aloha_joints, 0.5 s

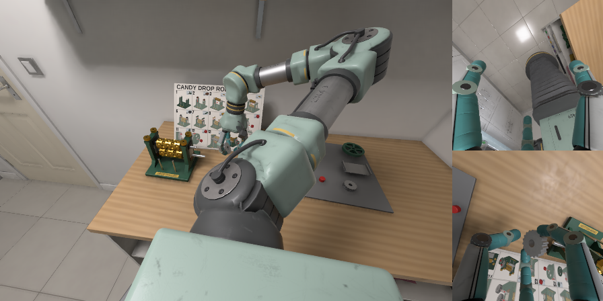R joints 60 133 -82 120 -92 78 146, 109 -570 149, 8 12 -99, 99 -9 7, 37, tips 0 -22 144, 27 11 146, -27 11 146. L joints 129 10 -94 75 -99 128 -68, 453 11 432, 0 0 -100, 0 -100 0, 142, tips 0 82 147, 71 -41 147, -71 -41 147. Torso joints 401. Base. Head -80 42. Camera 38 -86 583, 13 -73 -67, -98 -18 0
[2.248, 0.179, -1.638, 1.311, -1.736, 2.240, -1.192, 1.00, 0.000, 0.082, 0.147, 0.071, -0.041, 0.147, -0.071, -0.041, 0.147, 1.052, 2.327, -1.427, 2.091, -1.612, 1.353, 2.542, 0.26, 0.000, -0.022, 0.144, 0.027, 0.011, 0.146, -0.027, 0.011, 0.146, 0.401, 0.000, 0.000, 0.000, -1.394, 0.734]

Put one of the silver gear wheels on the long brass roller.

[2.248, 0.179, -1.637, 1.312, -1.736, 2.240, -1.190, 1.00, 0.000, 0.082, 0.147, 0.071, -0.041, 0.147, -0.071, -0.041, 0.147, 1.261, 2.401, -1.523, 2.116, -1.588, 1.155, 2.491, 0.16, 0.000, -0.021, 0.143, 0.015, 0.009, 0.141, -0.015, 0.008, 0.142, 0.401, 0.000, 0.000, 0.000, -1.392, 0.734]
